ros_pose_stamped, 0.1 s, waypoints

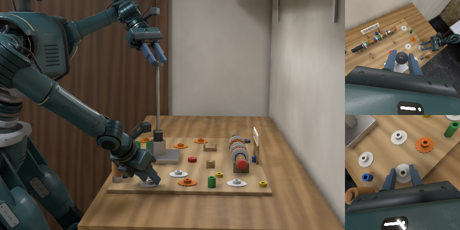R 451 -266 32, 40 58 -71, 82 -57 0, 36. L 448 7 335, 49 -50 -71, -72 -70 -1, 32. Base. Camera 608 -1625 453, -7 98 -18, 100 7 0
right_pose: {position: {x: 0.4513, y: -0.2662, z: 0.0316}, orientation: {x: -0.818, y: -0.430, z: -0.339, w: 0.178}}
right_gripper: {position: 0.0359}
left_pose: {position: {x: 0.4485, y: 0.0070, z: 0.3348}, orientation: {x: 0.852, y: -0.362, z: 0.351, w: 0.142}}
left_gripper: {position: 0.0318}
base: {forward: 0.0000, left: 0.0000, turn_left: 0.000}

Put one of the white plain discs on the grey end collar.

right_pose: {position: {x: 0.4513, y: -0.2657, z: 0.0327}, orientation: {x: -0.817, y: -0.431, z: -0.340, w: 0.177}}
right_gripper: {position: 0.0019}
left_pose: {position: {x: 0.4489, y: 0.0072, z: 0.2917}, orientation: {x: 0.854, y: -0.361, z: 0.345, w: 0.146}}
left_gripper: {position: 0.0000}
base: {forward: 0.0001, left: 0.0006, turn_left: 0.000}
